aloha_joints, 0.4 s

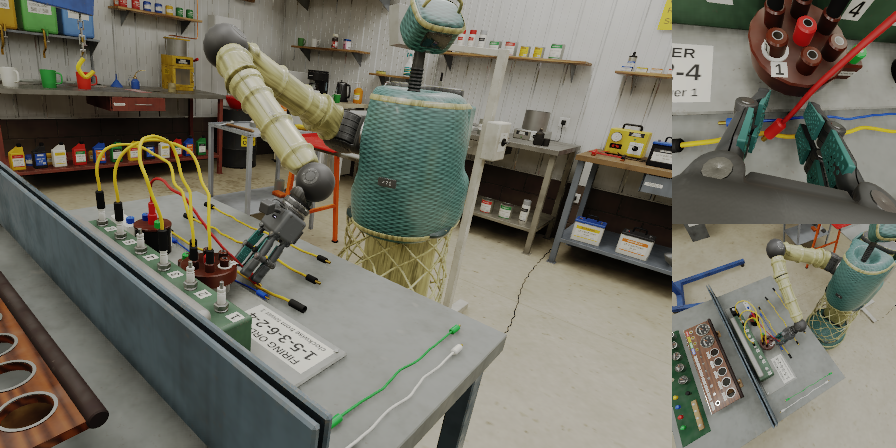R joints 121 23 48 111 -109 -73 124, 783 -110 48, 51 -35 -78, -57 -82 0, 43. Torso joints 531. Base. Camera 1486 366 467, -87 -36 -34, -41 91 11
[2.109, 0.404, 0.844, 1.943, -1.898, -1.266, 2.158, 0.38, 0.531, 0.000, 0.000, 0.000]

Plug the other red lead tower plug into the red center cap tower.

[2.103, 0.401, 0.839, 1.943, -1.906, -1.263, 2.167, 0.38, 0.531, 0.000, 0.000, 0.000]
